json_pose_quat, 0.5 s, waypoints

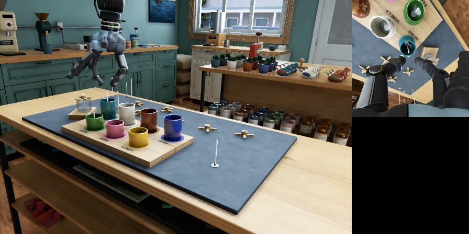R 636 119 169, -7 8 -99, -60 80 11, 23, tips 0 -24 176, 30 120 161, 0 22 178, -30 120 161. Camera -6 -642 365, 77 54 -32, 58 -81 3
{"arm": {"position": [0.636, 0.119, 0.169], "rotation": [0.019, 0.316, -0.947, -0.050], "gripper": 0.023, "thumb": [0.000, -0.024, 0.176], "index": [0.030, 0.120, 0.161], "middle": [0.000, 0.022, 0.178], "ring": [-0.030, 0.120, 0.161]}}

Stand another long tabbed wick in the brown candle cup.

{"arm": {"position": [0.770, 0.258, 0.171], "rotation": [0.019, 0.316, -0.947, -0.051], "gripper": 0.026, "thumb": [0.000, -0.026, 0.176], "index": [0.030, 0.124, 0.158], "middle": [0.000, 0.023, 0.178], "ring": [-0.030, 0.123, 0.158]}}
